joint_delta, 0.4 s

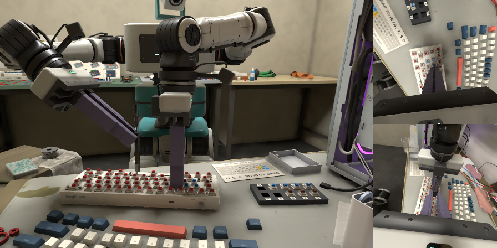R joints 86 36 -82 72 -55 61 -62, 593 -50 122, 10 76 -64, 99 -6 8, 14. L joints 101 2 -112 49 -70 77 131, 606 37 41, 8 -1 -100, 99 -6 8, 3. Torso joints 205. Base. Camera 1025 47 270, -96 2 -27, 1 100 1

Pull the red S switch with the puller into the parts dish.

R501500500500500500500486 L501497501494502506496510 B500500500
